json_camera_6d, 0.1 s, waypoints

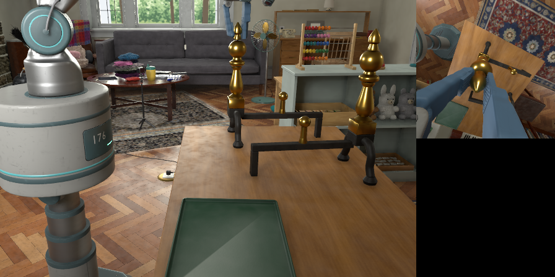R 107 -328 1184, 0 94 34, 99 -5 13, 24. Base. Camera 439, 0 -94 -34
{"arm": {"position": [0.107, -0.328, 1.184], "rotation": [-0.139, -0.333, 0.933, 0.990, -0.046, 0.131], "gripper": 0.024}, "base": [0.000, 0.000, 0.000]}

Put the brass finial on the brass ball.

{"arm": {"position": [0.105, -0.327, 1.181], "rotation": [0.120, -0.332, 0.936, 0.993, 0.035, -0.115], "gripper": 0.000}, "base": [0.001, 0.001, 0.000]}
